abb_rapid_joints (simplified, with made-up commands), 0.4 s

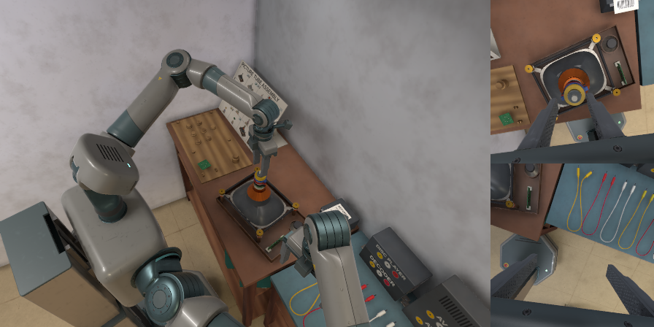R joints 123 76 -80 129 -55 116 -118, 348 -401 379, 0 0 -100, 0 -100 0, 128. L joints 116 16 -102 98 114 -82 63, 558 4 286, 0 0 -100, -26 -97 0, 53. Torso joints 634. Base. Camera 54 -508 1144, 42 50 -76, 78 -63 2
T_ROB_R: MoveAbsJ [122.6,75.8,-79.9,129.0,-55.0,115.5,-117.8], v10, fine, tool0;
T_ROB_R: g_MoveTo 128.0;
T_ROB_L: MoveAbsJ [115.9,16.0,-102.4,97.8,114.0,-82.5,62.6], v10, fine, tool0;
T_ROB_L: g_MoveTo 53.0;
Set_torso [634.3];
Set_base [0.0,0.0,0.0];

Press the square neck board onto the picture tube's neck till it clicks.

T_ROB_R: MoveAbsJ [122.6,75.7,-79.9,128.9,-55.0,115.6,-117.9], v10, fine, tool0;
T_ROB_L: MoveAbsJ [118.2,27.8,-103.6,106.5,113.7,-83.6,62.0], v300, fine, tool0;
T_ROB_L: g_MoveTo 59.0;
Set_torso [633.3];
Set_base [0.1,-0.2,0.0];
